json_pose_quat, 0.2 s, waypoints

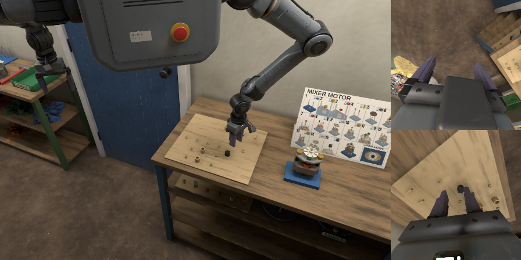R 120 -322 114, 0 0 -100, -54 84 0, 39. L 318 388 385, 0 0 -100, 0 -100 0, 94. Base. Camera -754 51 995, 74 -16 -66, -22 -98 -1
{"right": {"position": [0.120, -0.322, 0.114], "rotation": [0.001, -0.280, 0.960, -0.001], "gripper": 0.039}, "left": {"position": [0.318, 0.388, 0.385], "rotation": [0.001, -1.000, 0.000, 0.000], "gripper": 0.094}, "base": [0.000, 0.000, 0.000]}

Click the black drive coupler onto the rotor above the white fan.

{"right": {"position": [0.140, -0.295, 0.057], "rotation": [0.002, -0.288, 0.958, -0.001]}, "left": {"rotation": [0.000, -1.000, 0.000, 0.000]}}
